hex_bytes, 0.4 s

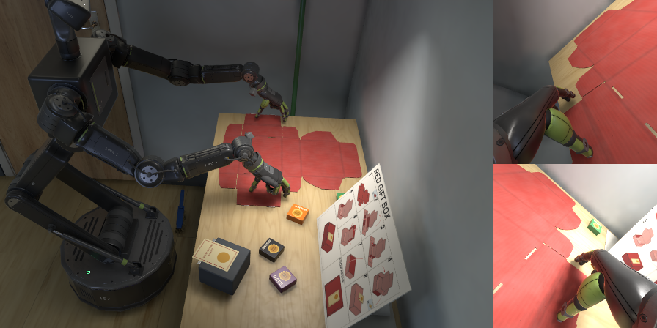R 96 1080 1060, -6 100 2, 100 6 -5, 96, tips 15 -12 123, 23 106 124, 6 106 125, -10 40 66, -21 39 59. L 123 1076 1493, -6 100 0, -100 -6 6, 96, tips 15 12 123, 23 -106 124, 6 -106 125, -10 -40 66, -22 -39 60. Base. Camera 1888, 1 67 74, 100 -2 0

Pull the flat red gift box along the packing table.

7FF8028DE8008008000008008008008008008008008008008008008008008008007FF7F78DB800800800000800800800800800800800800800800800800800800800800800800
